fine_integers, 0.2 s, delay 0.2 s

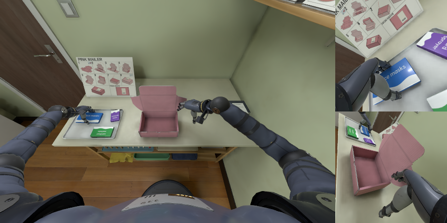R 506 -109 925, 9 10 -99, 69 71 14, 96, tips 15 -12 123, 21 106 124, 4 106 125, -12 106 122, -28 105 102. L 581 547 800, 0 0 -100, -100 0 0, 78, tips 16 -2 125, 21 -96 127, 4 -96 125, -13 -97 122, -27 -94 107. Base. Head 0 52. Camera 125 0 1449, 62 0 -79, 0 -100 0
50614,-10884,92544,11579,28605,2058,9600,1517,-1216,12273,2095,10558,12421,392,10624,12534,-1220,10648,12181,-2831,10450,10216,58079,54688,79953,22180,-22212,-20,7840,1582,-232,12494,2109,-9551,12690,379,-9593,12543,-1264,-9652,12170,-2747,-9390,10718,0,0,0,-14,9070

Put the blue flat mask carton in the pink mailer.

50618,-10881,92551,11576,28602,2059,9600,1526,-1225,12256,2088,10578,12456,386,10568,12523,-1212,10731,12180,-2757,10387,10243,58027,54724,82869,22187,-22216,-31,6353,1584,-3067,12356,2002,-8189,12790,379,-8753,12460,-1263,-9138,12214,-2768,-9415,10698,-9,0,0,-28,9066
